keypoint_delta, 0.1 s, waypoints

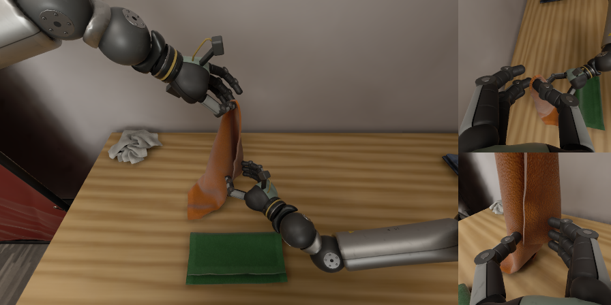R 27 518 361, -55 21 81, 83 1 56, 45, tips 0 -32 145, 23 30 147, 0 31 146, -23 31 147. L 3 275 390, 69 68 25, 9 26 -96, 0, tips 0 5 142, 23 -24 147, 0 -11 148, -23 -24 147. Base. Head 0 49. Camera 1443, 0 75 66, 100 0 0

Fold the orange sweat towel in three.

R508500518504502503497501498t500500500i500500500m500500500r500499500 L500500500499502496499499504t500486492i500500500m500516493r500500500 B500500500 E500500
